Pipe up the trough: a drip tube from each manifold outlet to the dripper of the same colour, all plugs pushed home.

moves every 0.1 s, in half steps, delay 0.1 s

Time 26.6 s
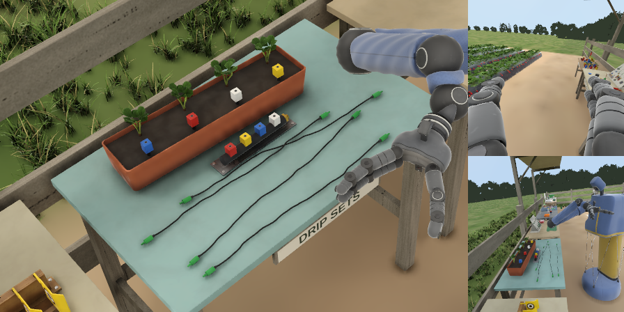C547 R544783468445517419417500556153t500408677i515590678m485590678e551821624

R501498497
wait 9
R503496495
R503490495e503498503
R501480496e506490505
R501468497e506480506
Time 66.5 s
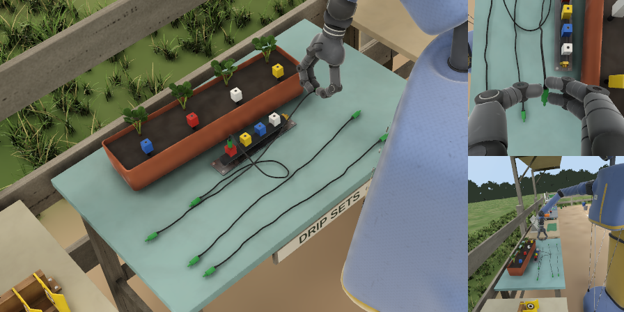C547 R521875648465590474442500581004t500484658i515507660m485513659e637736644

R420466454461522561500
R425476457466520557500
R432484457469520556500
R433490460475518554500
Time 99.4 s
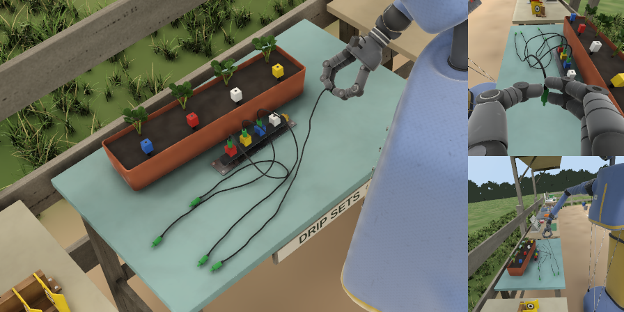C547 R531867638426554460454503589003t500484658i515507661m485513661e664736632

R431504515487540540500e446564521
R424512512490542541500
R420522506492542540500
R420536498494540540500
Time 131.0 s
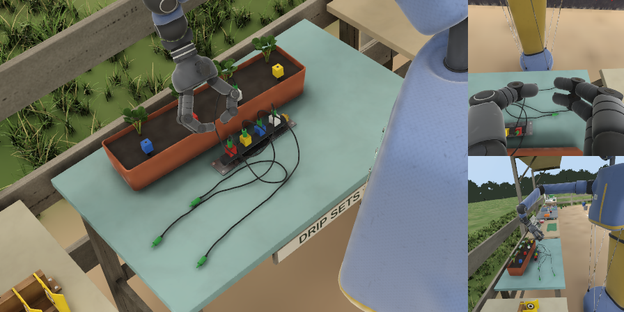C547 R459829573536579450420498440024t500476658i515522660m485522660e533716637

R464514400521422521500
R467526397518420524500
R471542409512422525500
R474558418508422527500e413490418
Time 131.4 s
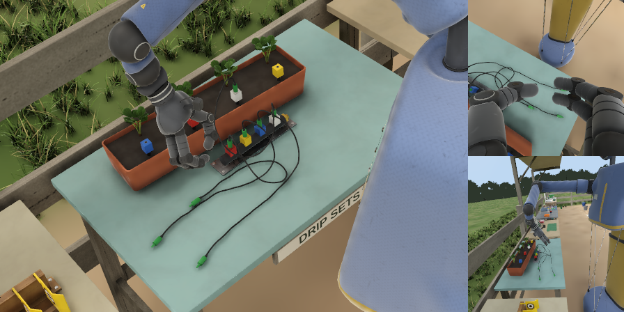C547 R452834554542589484465499406024t500476658i515522660m485522660e505708619

R480576431505422528500e430504430
R484590442501422529500e448522449
R488602456496424528500e468538472
R494612466492426528500e484552490
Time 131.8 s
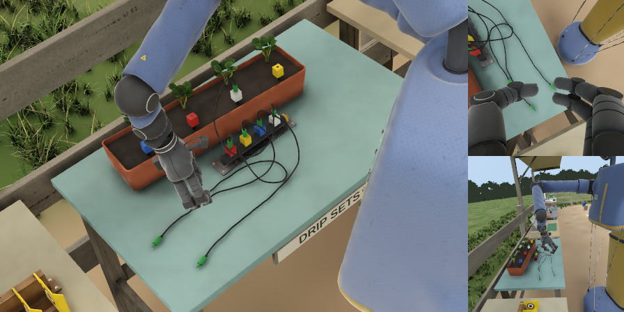C547 R447851541527596506522500402024t500476658i515522660m485522660e489708603

R496620474488426527500e494560500
R498624480484430524500
R497622484486438521500
R500622487486446517500
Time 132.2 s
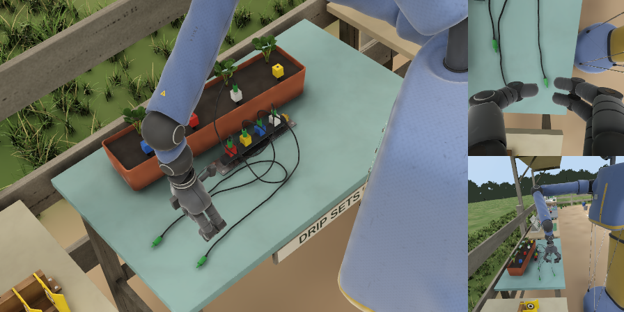C547 R446873537510599507563499423024t500476658i515522660m485522660e486720601

R499606492487460512500e524590524
R499588496490476509500e541604535
R500562500495488506500e542596533
R504540501e532572521
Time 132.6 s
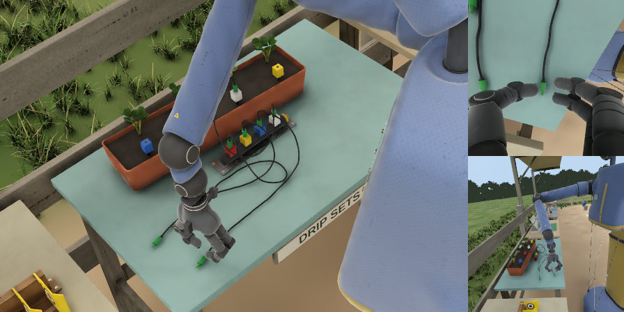C547 R445896535500600500584500446024t500476658i515522660m485522660e489738604

R502518499e518538511
hold
hold
hold
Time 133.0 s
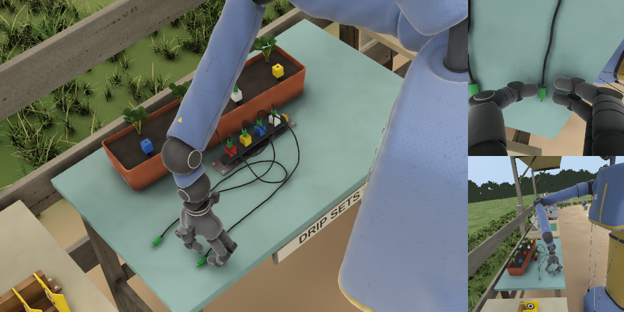C547 R445901535499600499585500447024t500476658i515522660m485522660e493748607

hold
hold
R502500499
hold
hold
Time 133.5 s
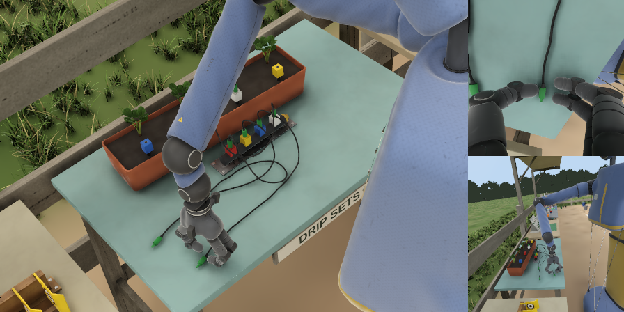C547 R445901535499600499585500447024t500476658i515522660m485522660e493748607

hold
R501498497
R499502498
R497506499
R497508499
R496508501
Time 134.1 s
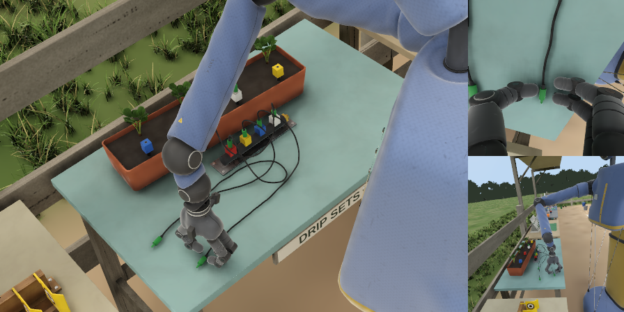C547 R445902535499600499585500447024t500476658i515522660m485522660e493749607

R496506501
R496506499
R496506495
R498508492
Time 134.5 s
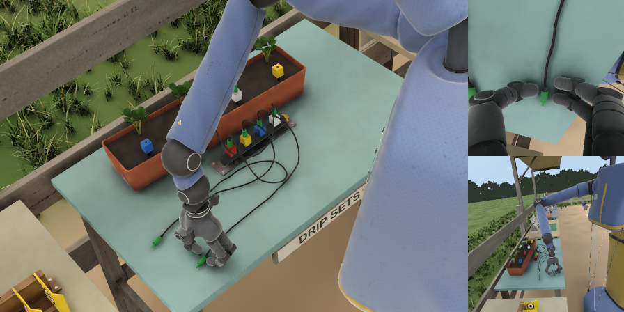C547 R444904536499600499585500447024t500476658i515522660m485522660e493750606

R498508494
R499508496
R501498497i500501501
hold
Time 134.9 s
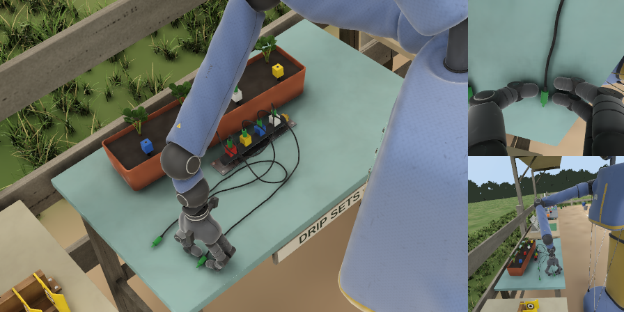C547 R444906535499600499585500447024t500476658i515522659m485522659e493751605

R499498498
hold
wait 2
Rt500503500i500497501m500497500
Rt500505500i500496500m500495500
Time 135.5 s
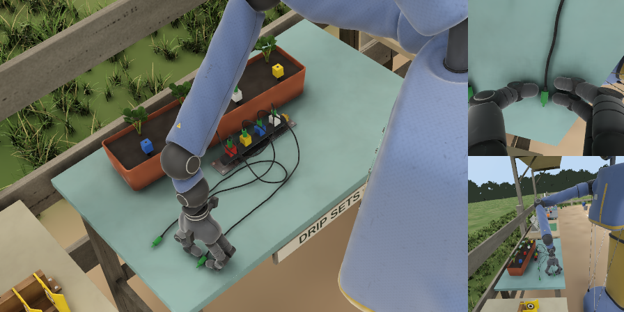C547 R444906535499600499585500447024t500476658i515522660m485522660e493751606

Ri500495500
Rt500504500i500495500m500495500
Ri500495500m500495500
Rt500503500i500496500m500495500
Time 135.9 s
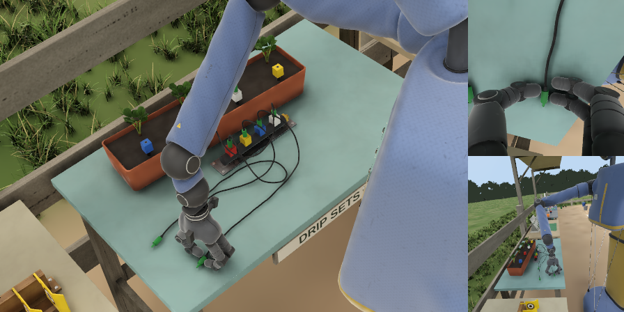C547 R444906535499600499585500447014t500481658i515518660m485517660e493751606

Rt500503500i500495500m500495500
R501502497t500504500i500496500m500495500
R501506496t500499500i500496500m500501500
R501508497t500498500i500496501m500501500
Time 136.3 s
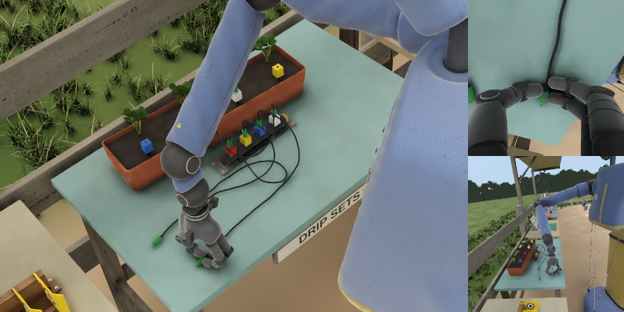C547 R444906535499600499585500447006t500484659i515512660m485512660e493751606

Ri500496500
R499506498i500496501
Ri500496501
Ri500496501
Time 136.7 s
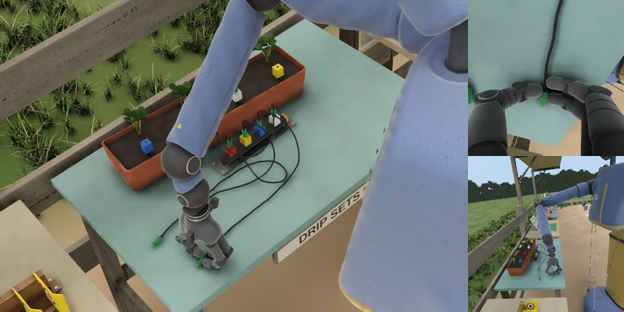C547 R444906535499600499585500447006t500482658i515509659m485512659e493752605

Ri500496501
Ri500496501
Ri500496501
Rt500503500i500499500m500499500
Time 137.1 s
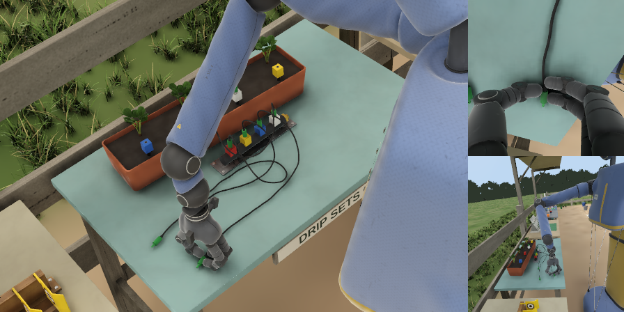C547 R444906535499600499585500447005t500482658i515506659m485513659e493752605

R499504498t500506498i500498499m500496499
Rt500508497i500496498m500494498
Rt500508497
hold
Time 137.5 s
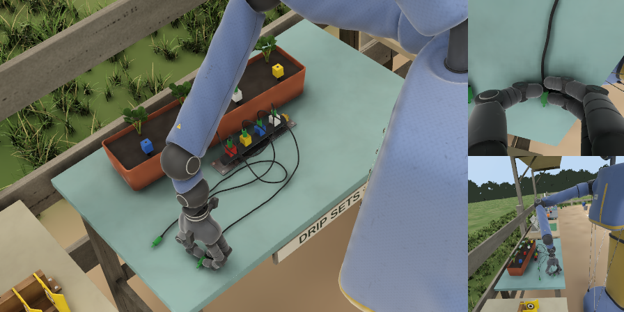C547 R444906535499600499585500447003t500483658i515506659m485513660e493752605

Ri500495498
hold
hold
R500494500
R499482503500502500500
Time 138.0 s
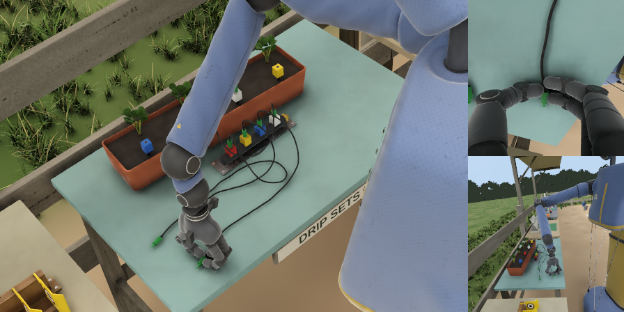C547 R444906535499600499585500447002t500485658i515505659m485513660e493752606

R495460510500512500500
R490444522500526500500t500504499i500497499m500495498
R482440537500550500500t500503499i500498499m500496498
R480448548500570500500m500495498e534488535
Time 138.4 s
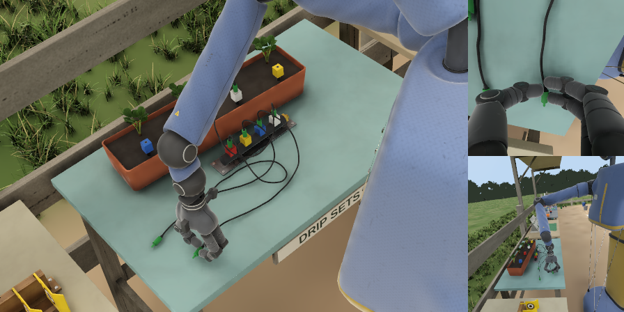C547 R442898539499600499577500437003t500484659i515506660m485513661e495748609

R476456552499582498500t500505498i500496498e533494531
R476460550499586498500t500506497m500494497e532504528
R478464545500586500500i500495497m500493497e531508526
R482466543500586500500t500507497i500494497e531510524
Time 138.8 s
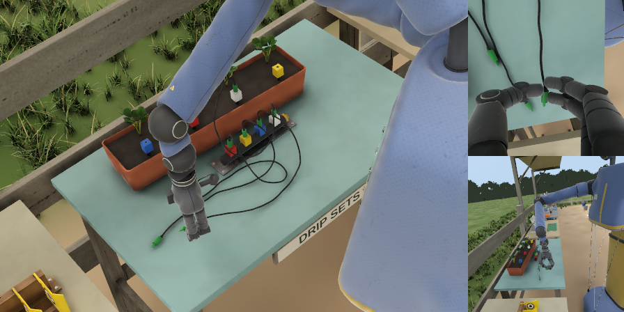C547 R437889550499600499529499404002t500485659i515506660m485513661e502746616

R483466539500586500500t500508496m500492496e528510521
R482468537500586500500e524510517
R482470537500586500500e521510514
R482470537499586498500e521508514
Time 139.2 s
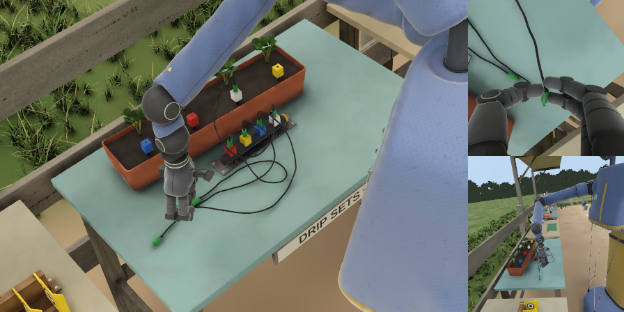C547 R433882558498600500467499406002t500485659i515505660m485513661e508748620

R482472535496586495500e518512511
R482472535491584490500e518518509
R484472536481582487500e526518515
R486474536475582487500
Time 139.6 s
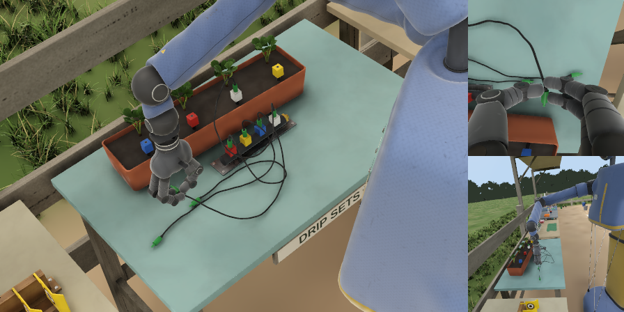C547 R430877566502600495419499442001t500485658i515505660m485513661e512750623

R484474536469580489500
R487474538466578492500
R489474537464578499500
R490476535461576504500e608548543
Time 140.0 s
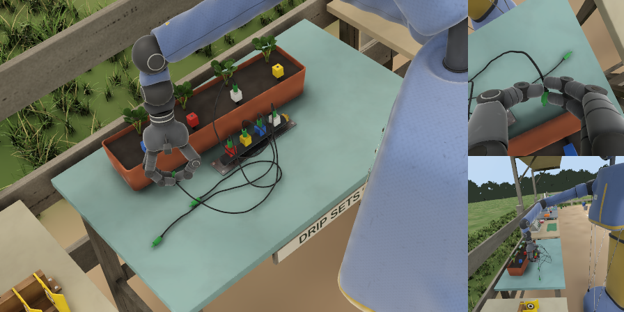C547 R426872574500596472400499496001t500485658i515505660m485513661e523756629

R492476534459574511500
R492476534459576517500
R495478531461574523500
R495478531465570528500
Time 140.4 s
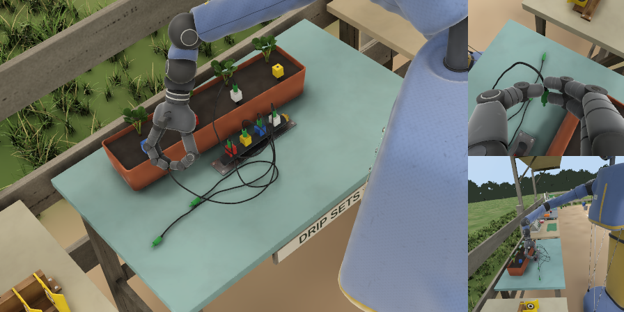C547 R424867581472584454413499550001t500485658i515505660m485513661e548767637

R494478527468566531500e653570506
R493480525473564534500e643566494
R492480521478562536500e631568484
R492480521481560540500e617574473
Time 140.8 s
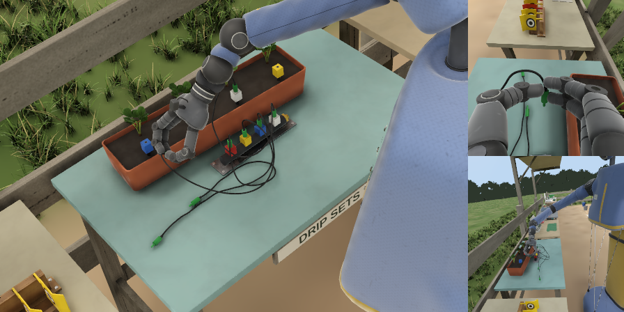C547 R421863587436565459445499584001t500485658i515505660m485513661e578780639

R492480521486558542500e600578464
R492480521491560545500e582584453
R490478520494562546500
R488480521497560545500
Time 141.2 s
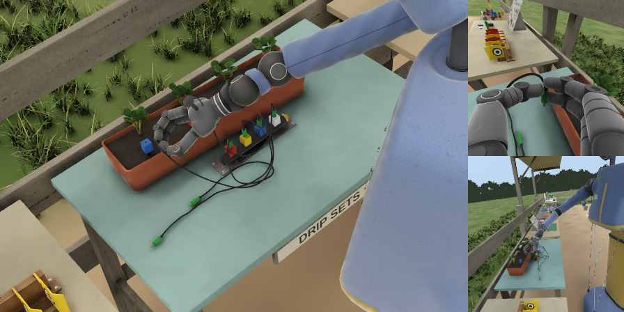C547 R418858593410541487485498599001t500485658i515505660m485513661e598795633

R483480524503558543500
R477488528507558542500e471626402
R474496529510558539500e445626392
R469508529512548530500e430608398
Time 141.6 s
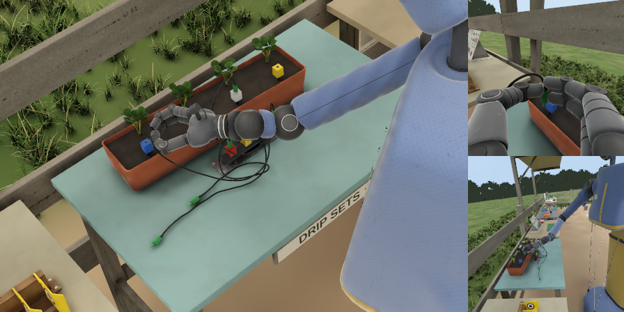C547 R414854601404514524524498597001t500485658i515505660m485513661e600816618

R466520525510536520500e429580415
R470524518506522513500e445548444
R479520507e465524469
R489508499t500506497m500493497
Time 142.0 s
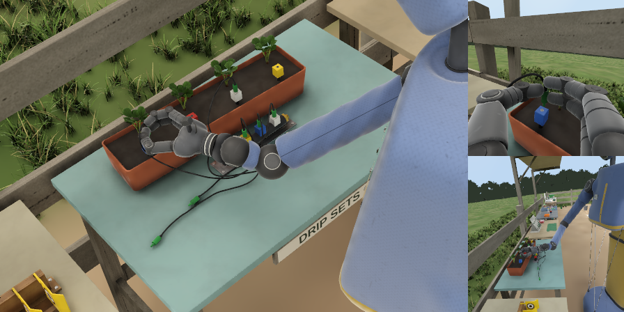C547 R408858608410500544544498590001t500485658i515505660m485513661e588832602

R496500495t500504498i500497498m500495498
hold
hold
Rt500504498
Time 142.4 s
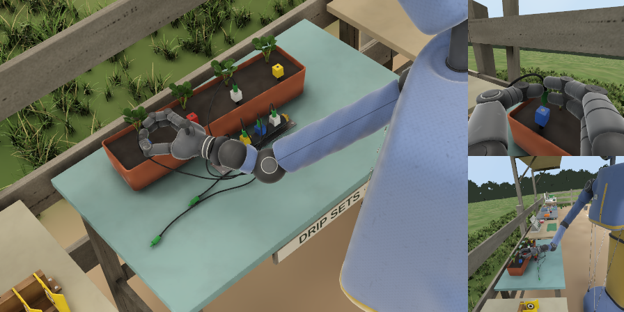C547 R407859608410500545545498590002t500485659i515505660m485513661e586834601

hold
R499496496
hold
R499496496
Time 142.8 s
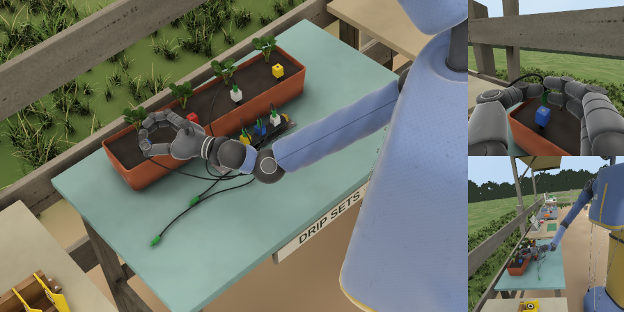C547 R406859607410500545545498589002t500485659i515505660m485513661e585834600

hold
hold
hold
R499498498t500506497i500495498m500493497
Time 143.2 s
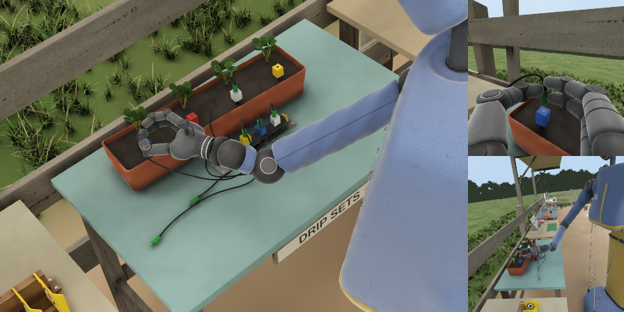C547 R406859607411500545545498589002t500485659i515505660m485513661e585834600

R499502498t500510495i500492496m500490495
R499506498t500511494i500491495m500489494
R499508496t500512493m500489494
R499508496
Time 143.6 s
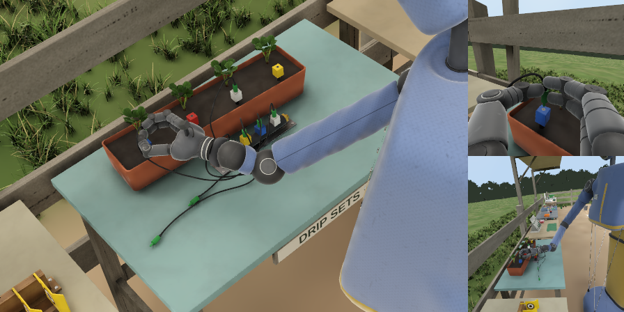C547 R406860608411500545545498589000t500486659i515504660m485513661e585834600

R499506496499500498500
R499504498t500511494
R499502498
R497502499
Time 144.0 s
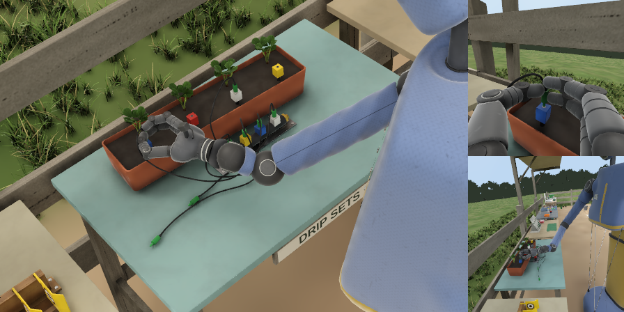C547 R406862608411501545545498589000t500486658i515504660m485513661e585835599

R497502499
R497500499
R497500499
R497500499
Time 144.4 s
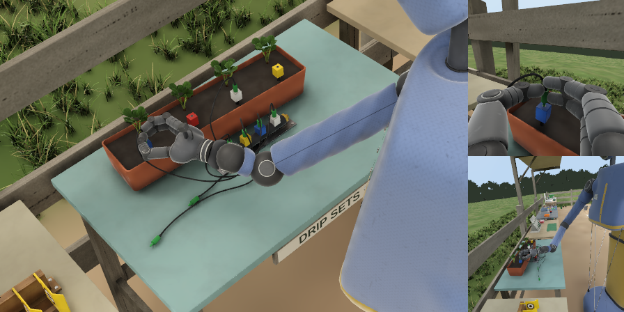C547 R405863608411501545545498589000t500486658i515504660m485513661e584835599

R497502499
R497502499
hold
R499502498t500512493i500490494m500488493
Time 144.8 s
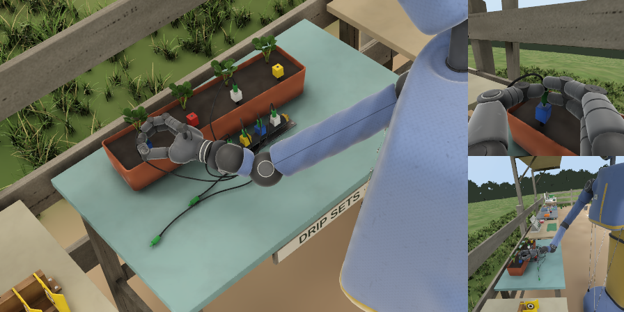C547 R405864608411501545545498589000t500486658i515504660m485513661e584835599

Rt500514491i500489492m500486492
R499504498t500516490i500487491m500484491
R499504498t500518488i500485490m500482490
R501496497t500521486i500483488m500480488
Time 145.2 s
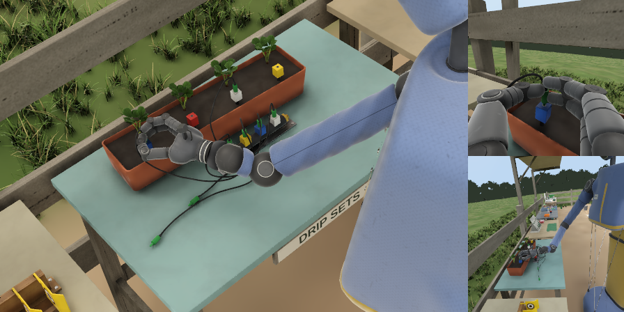C547 R404864608411501545545498589000t500486658i515504660m485513661e583835598

R501496497t500522485i500483488m500479487
Ri500483488
hold
hold
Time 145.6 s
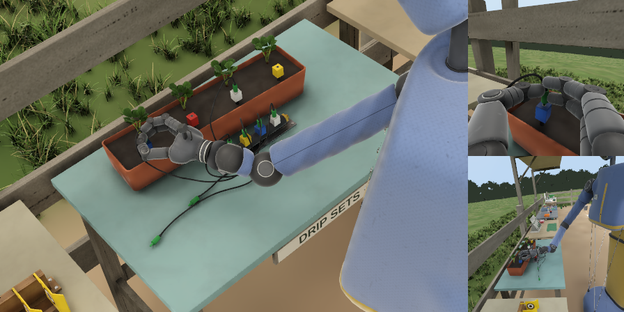C547 R404864608411501545545498589000t500487658i515503660m485512661e584835598

hold
Rt500521486m500479488
Rt500518488i500486490m500482490
R501500496t500515491i500488493m500485492
R501502496t500512493i500491494m500487493
Rt500511494m500488494
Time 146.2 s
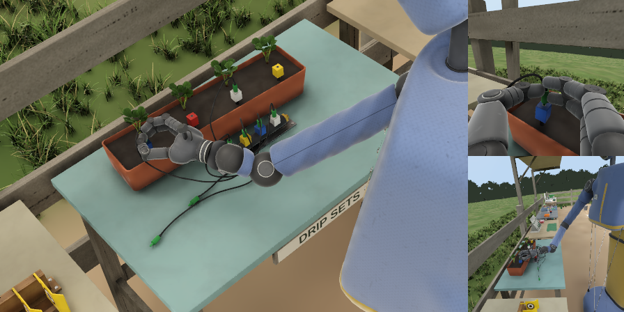C547 R405864608411501545545498589000t500487658i515503660m485512661e584835598

R501504496t500514492i500489493m500485493
R501506496t500516490i500487492m500483491
R501508496t500518488i500485490m500481489
R501510496t500520486i500483489m500479488
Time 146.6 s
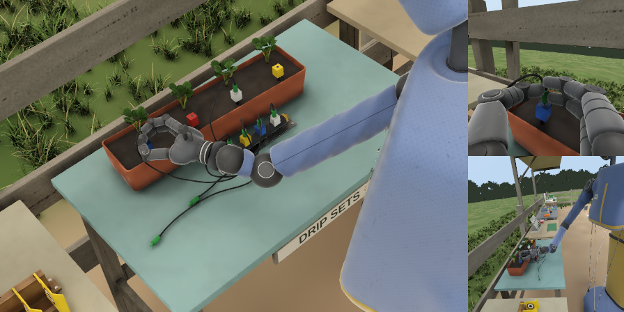C547 R405864608411501545545498589000t500486658i515504660m485513661e584836598

R501514496t500522484i500482487m500478486
R501516496
R501520496
R501522496
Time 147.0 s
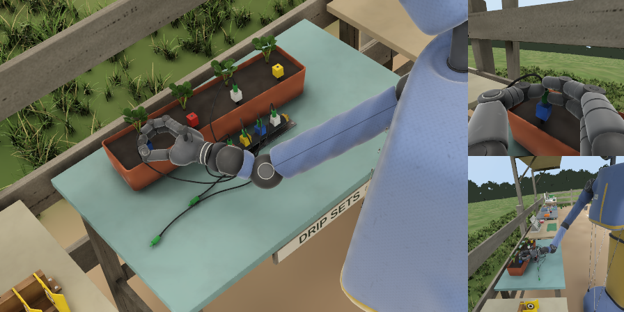C547 R405865608411501545545498589000t500487658i515503660m485513661e583836597

R500522494t500522484
R500522494
R500526494
R500532494
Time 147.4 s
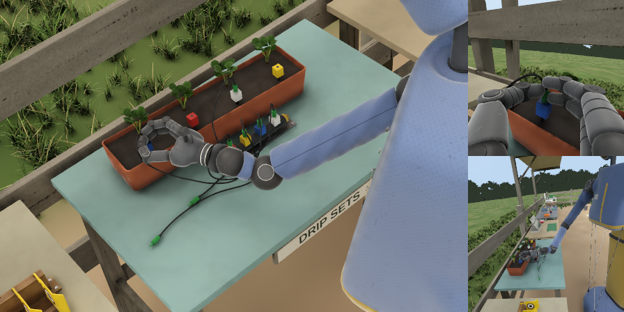C547 R405866608411500545545498589000t500487658i515503660m485513661e583836597

R500536494
R499500498500500500500
R499498496
hold
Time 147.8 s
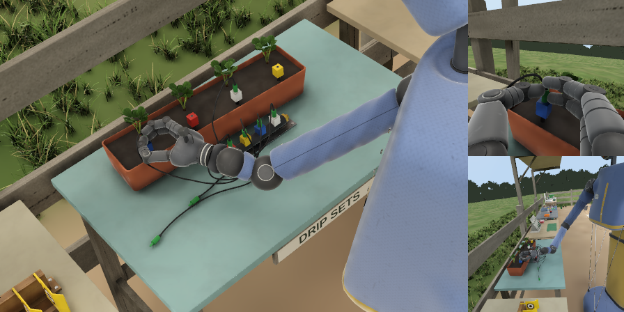C547 R405866608411501545545498589000t500487658i515503660m485512661e583837596

hold
hold
hold
R500500494502500499500m500478487
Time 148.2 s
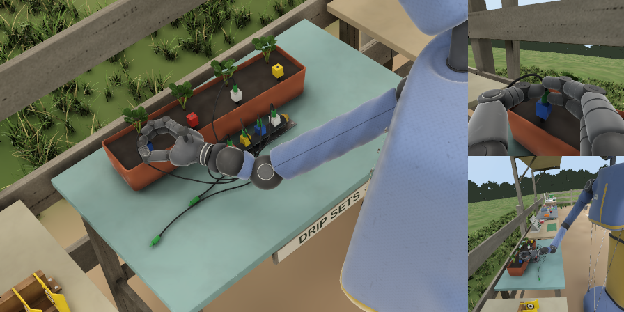C547 R405866608411500545545498589000t500487658i515503660m485513661e584837596

Rt500516489i500490492m500484491
Rt500502497i500505497m500498496
Rt500491502i500516500m500508499
Rt500488502i500518500m500510499
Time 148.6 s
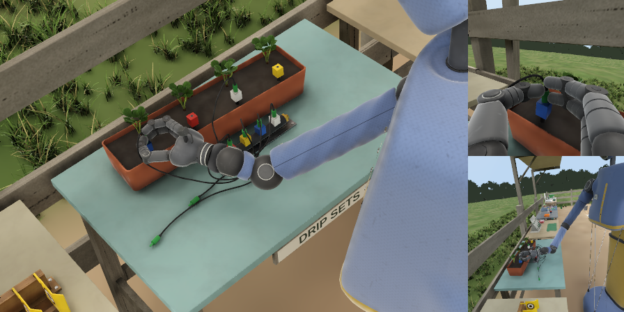C547 R405866608411501545545497589000t500487658i515505660m485513661e584837596

Rt500488502i500516501m500509500
R501496496t500491499i500507500m500505500
R503496495i500502500m500501500
R510496493i500499500
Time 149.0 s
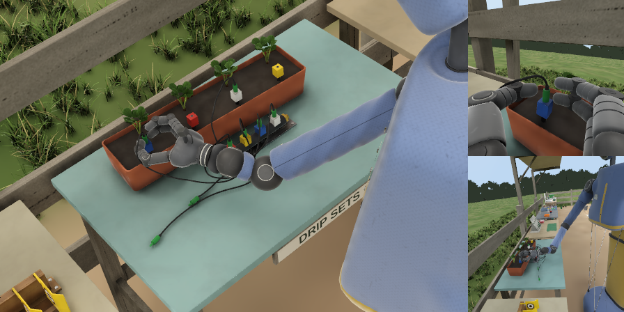C547 R405866608411501545545497589028t500474659i515523660m485523660e584837596

R519494488500498500500
R537488478499492496500t500500501e540480527
R552482473495484491500t500501501e566462548
R559478473493472483500e588442566
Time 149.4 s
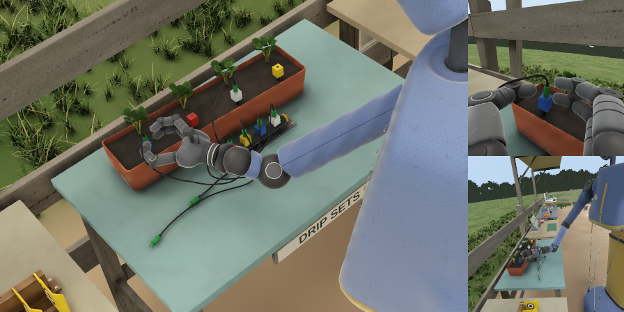C547 R410865605409503541541497591028t500473658i515523660m485523660e588836598

R556478472492462475500t500502500
R550470474493454471500t500502500
R538458475494450466500t500502500
R524448478497448463500
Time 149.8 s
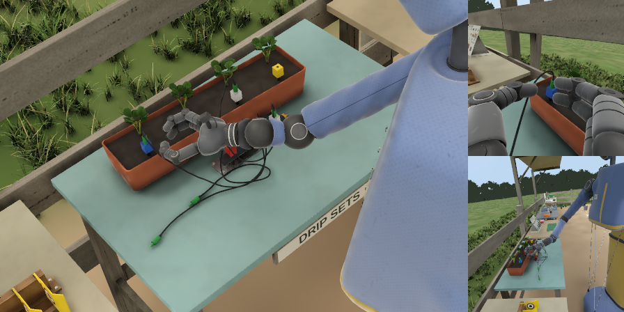C547 R421861599403520516516497599026t500475659i515522660m485523660e605820614

R511444482501448464500e496366594
R503446484503450463500
R498448488504452465500
R496448489506452467500
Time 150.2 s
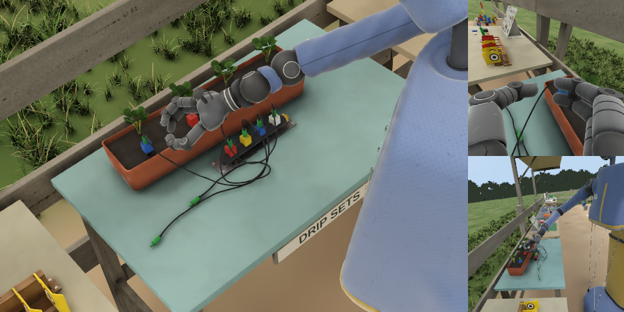C547 R424851594411543485481497598025t500476659i515522660m485523660e606796632

R494448489509452468500
R492450488513452469500
R491452486515452468500e392422530
R490454482518452469500e381422523
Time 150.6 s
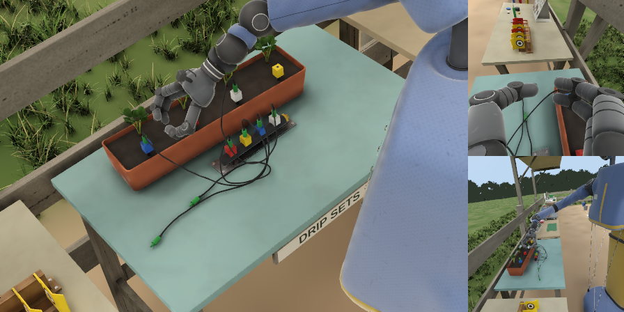C547 R423843592431562463450497587025t500476659i515522660m485523660e593780640

R486452477520450471500e370422514
R487454471523448472500e356420504
R487456464528444474500e349414493
R484458457532440475500e336406481
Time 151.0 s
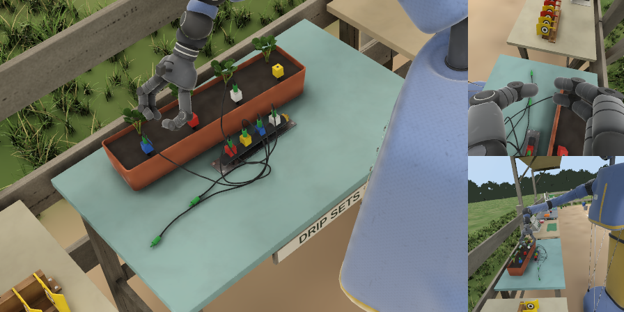C547 R422835587459578453423498564025t500476659i515522660m485523660e569765643

R482464449535434478500
R481470441538428482500
R482484436542426487500
R483496432542424493500
